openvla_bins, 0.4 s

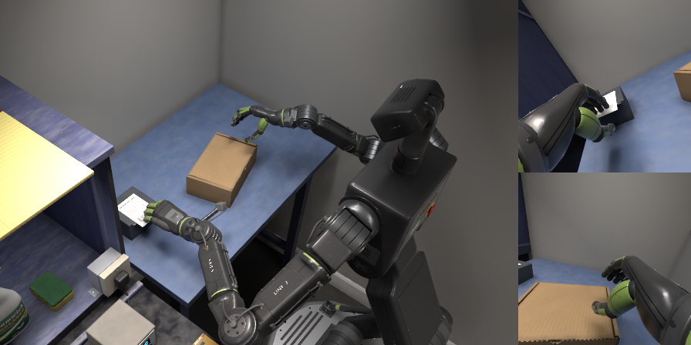R -58 -138 1716, -71 60 36, -63 -77 4, 53, tips 15 13 124, 21 81 126, 4 81 125, -13 82 121, -27 84 109. L -286 132 1525, -43 26 86, 69 71 13, 32, tips 15 -23 124, 21 -70 125, 4 -71 125, -12 -71 122, -27 -73 109. Base. Camera 1294, 9 -70 -71

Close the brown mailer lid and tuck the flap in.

128 128 128 128 128 128 143 128 128 128 128 128 128 128 128 128 128 128 128 128 128 128 115 137 127 117 101 154 85 128 128 128 128 128 128 128 128 128 128 128 128 128 128 128 128 128 128
